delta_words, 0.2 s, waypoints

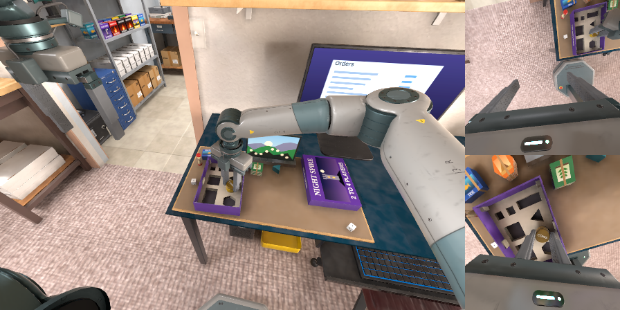R -5 535 391, 0 100 0, 79 0 -61, 37. L -325 249 337, 0 100 0, 98 0 -19, 128. Base. Camera 587, 0 70 71, 100 0 0

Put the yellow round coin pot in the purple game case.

R down 11 ccw 1 close 3 L right 0 tipaway 0 B499499500
